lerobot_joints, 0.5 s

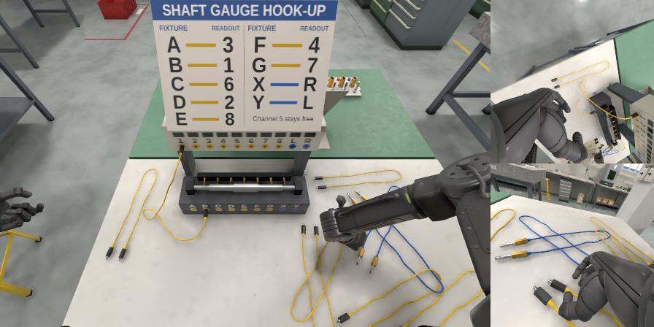R joints 71 36 -139 93 45 -69 -148, 403 -328 26, 43 -4 -90, -37 -92 -14, 15, tips 14 20 91, 14 59 92, 5 37 62, -8 33 55, -18 33 50. L joints 40 104 -73 96 152 -57 70, 364 442 314, 36 -92 -16, -1 -17 98, 23, tips 13 -15 90, 14 -64 91, 5 -36 63, -8 -34 56, -18 -33 50. Torso joints 940. Base. Head 0 53. Camera 127 1 752, 61 0 -80, 0 -100 0
{"right_j1.pos": 71.0, "right_j2.pos": 36.0, "right_j3.pos": -139.5, "right_j4.pos": 93.2, "right_j5.pos": 44.7, "right_j6.pos": -69.4, "right_j7.pos": -147.5, "right_grip.pos": 18, "right_thumb_x.pos": 14.0, "right_thumb_y.pos": 20.3, "right_thumb_z.pos": 90.6, "right_index_x.pos": 14.0, "right_index_y.pos": 58.8, "right_index_z.pos": 91.9, "right_middle_x.pos": 5.1, "right_middle_y.pos": 36.5, "right_middle_z.pos": 62.4, "right_ring_x.pos": -8.4, "right_ring_y.pos": 33.4, "right_ring_z.pos": 55.3, "right_little_x.pos": -18.3, "right_little_y.pos": 33.0, "right_little_z.pos": 49.9, "left_j1.pos": 39.5, "left_j2.pos": 104.1, "left_j3.pos": -72.7, "left_j4.pos": 96.0, "left_j5.pos": 152.0, "left_j6.pos": -56.6, "left_j7.pos": 69.7, "left_grip.pos": 29, "left_thumb_x.pos": 13.2, "left_thumb_y.pos": -14.6, "left_thumb_z.pos": 90.3, "left_index_x.pos": 13.6, "left_index_y.pos": -64.5, "left_index_z.pos": 90.9, "left_middle_x.pos": 4.9, "left_middle_y.pos": -36.4, "left_middle_z.pos": 62.7, "left_ring_x.pos": -8.3, "left_ring_y.pos": -34.0, "left_ring_z.pos": 55.6, "left_little_x.pos": -18.3, "left_little_y.pos": -33.2, "left_little_z.pos": 50.4, "t1.pos": 940.0, "forward.pos": 0.0, "left.pos": 0.0, "turn_left.pos": 0.0, "pan.pos": -0.1, "tilt.pos": 52.6}

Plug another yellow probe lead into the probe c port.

{"right_j1.pos": 64.8, "right_j2.pos": 34.4, "right_j3.pos": -136.1, "right_j4.pos": 86.2, "right_j5.pos": 42.9, "right_j6.pos": -67.8, "right_j7.pos": -149.4, "right_grip.pos": 7, "right_thumb_x.pos": 15.0, "right_thumb_y.pos": 25.3, "right_thumb_z.pos": 90.5, "right_index_x.pos": 15.3, "right_index_y.pos": 49.3, "right_index_z.pos": 91.9, "right_middle_x.pos": 5.1, "right_middle_y.pos": 36.9, "right_middle_z.pos": 62.4, "right_ring_x.pos": -8.4, "right_ring_y.pos": 33.6, "right_ring_z.pos": 54.5, "right_little_x.pos": -18.2, "right_little_y.pos": 33.0, "right_little_z.pos": 49.9, "left_j1.pos": 39.5, "left_j2.pos": 104.2, "left_j3.pos": -72.6, "left_j4.pos": 96.0, "left_j5.pos": 152.0, "left_j6.pos": -56.7, "left_j7.pos": 69.8, "left_grip.pos": 29, "left_thumb_x.pos": 14.0, "left_thumb_y.pos": -14.9, "left_thumb_z.pos": 90.0, "left_index_x.pos": 13.6, "left_index_y.pos": -64.6, "left_index_z.pos": 90.9, "left_middle_x.pos": 4.9, "left_middle_y.pos": -36.4, "left_middle_z.pos": 62.8, "left_ring_x.pos": -8.3, "left_ring_y.pos": -34.0, "left_ring_z.pos": 54.8, "left_little_x.pos": -18.2, "left_little_y.pos": -33.2, "left_little_z.pos": 50.5, "t1.pos": 939.4, "forward.pos": 0.1, "left.pos": 0.0, "turn_left.pos": 0.0, "pan.pos": -0.1, "tilt.pos": 52.6}
